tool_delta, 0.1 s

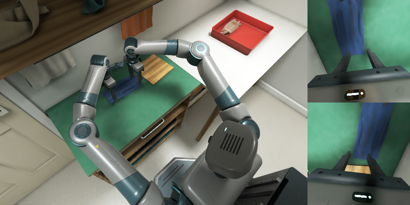R -110 844 686, 1 100 -1, -67 1 74, 66. L -252 845 576, 0 100 -1, 67 0 -74, 66. Base. Camera 903, 0 85 52, 100 0 0

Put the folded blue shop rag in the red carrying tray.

R500499502499500500500 L500500502500500500500 B500500500
